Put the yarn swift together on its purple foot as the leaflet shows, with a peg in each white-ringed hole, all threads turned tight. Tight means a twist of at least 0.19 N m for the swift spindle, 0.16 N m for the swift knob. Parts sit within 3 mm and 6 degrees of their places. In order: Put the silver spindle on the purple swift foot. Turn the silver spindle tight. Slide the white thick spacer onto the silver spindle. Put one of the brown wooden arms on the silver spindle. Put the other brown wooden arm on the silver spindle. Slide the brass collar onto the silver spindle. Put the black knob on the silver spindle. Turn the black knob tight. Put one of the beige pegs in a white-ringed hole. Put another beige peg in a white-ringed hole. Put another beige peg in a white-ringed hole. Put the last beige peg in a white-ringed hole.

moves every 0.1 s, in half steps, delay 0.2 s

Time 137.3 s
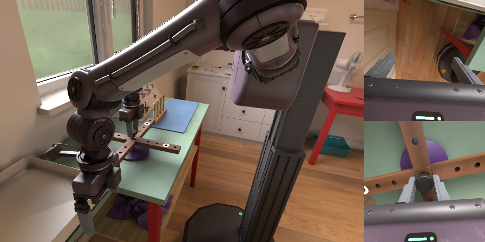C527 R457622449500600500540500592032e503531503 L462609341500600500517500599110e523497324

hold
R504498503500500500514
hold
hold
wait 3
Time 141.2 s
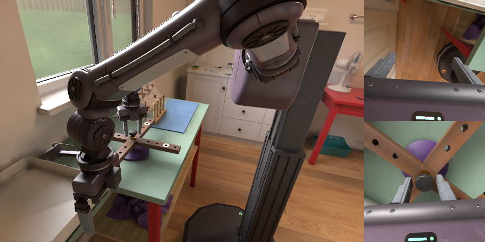C527 R457621449500600500585500553046e503513496 L462609341500600500517500599110e523497324

R502498504500500500460
R502498504500500500460
R503498501500502500460
hold
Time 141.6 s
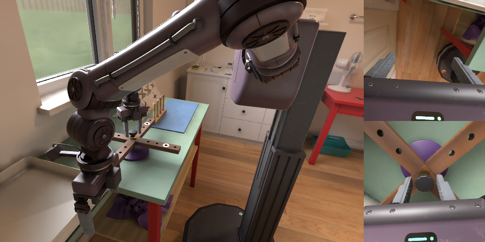C527 R457621449500600500580500560046e503513495 L462609341500600500517500599110e523497324

R503498501500500500467
hold
R503498501500508500500
R503498501498546501500
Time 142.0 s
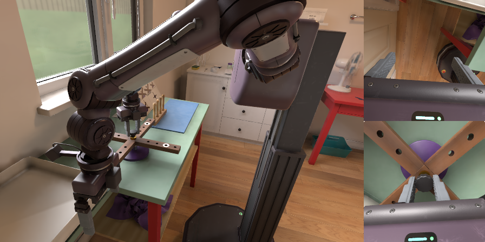C527 R457622449500600500580500560032e503513495 L462609341500600500517500599110e523497324

R503498501498586501500
R503498501500602500500
R503498501500606500500
R503498501498606501500
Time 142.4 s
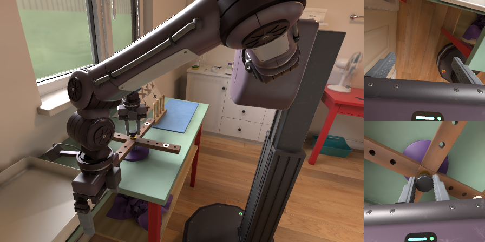C527 R457622449500600500598500519032e503516497 L462609341500600500517500599110e523497324

R503498501498606501500
R501498502498606501500
R501498502500606500500
R501498502501606502500e499514494
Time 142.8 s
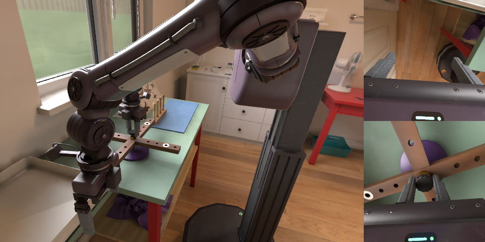C527 R457622449500600500581500441032e503522500 L462609341500600500517500599110e523497324

R501498502501606502500e501500493
R501498502499606503500e497500495
R501498502501606502500e501502493
R501498502500606500500e500502491
